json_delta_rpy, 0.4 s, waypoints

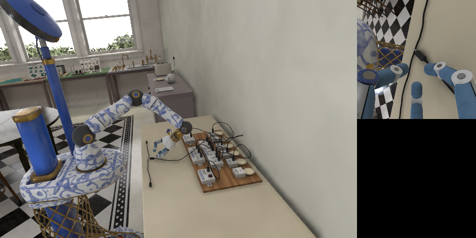R 417 106 56, -69 28 -67, 62 -26 -74, 27, tips 0 -22 147, 19 11 147, -18 11 147. Base. Camera 422 -1107 750, 11 92 -38, 98 -15 -9

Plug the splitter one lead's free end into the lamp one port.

{"arm": {"position": {"x": -36.7, "y": 25.3, "z": -32.3}, "rotation": {"roll": -0.1, "pitch": -0.2, "yaw": -0.6}, "thumb": {"thumb_x": 0.0, "thumb_y": 1.6, "thumb_z": 0.0}, "index": {"index_x": -1.5, "index_y": -1.0, "index_z": 0.0}, "middle": {"middle_x": 0.7, "middle_y": -0.1, "middle_z": 0.1}}}
